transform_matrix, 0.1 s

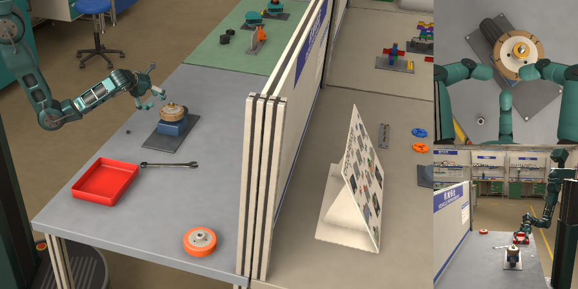R 492 265 148, 54 35 -77, 20 -94 -29, 38, tips 0 -27 136, 24 14 137, -23 13 137. Base. Camera 714 -1416 1059, 1 83 -55, 100 0 2
matrix: 0.820 0.198 0.537 0.492 -0.003 -0.937 0.350 0.265 0.573 -0.289 -0.767 0.148; gripper: 0.038; thumb: 0.000 -0.027 0.136; index: 0.024 0.014 0.137; middle: -0.023 0.013 0.137
base: 0.000 0.000 0.000

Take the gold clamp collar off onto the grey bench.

matrix: 0.895 0.135 0.425 0.508 0.019 -0.964 0.266 0.266 0.445 -0.230 -0.865 0.157; index: 0.023 0.013 0.137; middle: -0.023 0.014 0.137
